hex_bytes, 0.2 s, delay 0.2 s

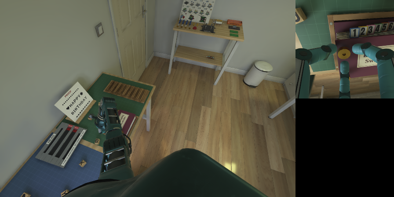R -235 799 386, 10 99 8, 79 -13 60, 34, tips 0 -26 153, 22 13 152, -22 13 152. Base. Head -52 52. Camera 870, 0 78 62, 100 0 0

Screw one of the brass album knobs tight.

7F57FA8047FE8BC277C46800800800800800800800800800800800800800800
